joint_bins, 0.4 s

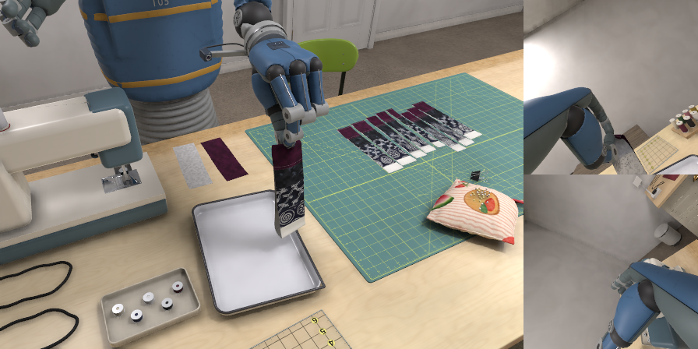R joints 153 26 32 142 44 86 64, 661 -291 495, 98 19 1, 18 -93 -33, 154, tips 26 -17 196, 37 167 198, 7 168 200, -22 168 194. L joints 122 -13 13 74 24 33 -22, 1000 9 273, 63 -6 -77, -77 8 -63, 0, tips 30 -62 176, 34 -83 179, 11 -72 101, -19 -69 90. Torso joints 217. Camera 1514 -297 691, -70 33 -63, 43 90 -1

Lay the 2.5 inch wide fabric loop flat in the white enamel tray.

128 128 128 128 128 128 128 255 128 128 128 128 128 128 128 128 128 128 128 128 91 123 146 51 175 97 52 0 128 128 128 128 128 128 128 128 128 128 128 128 128
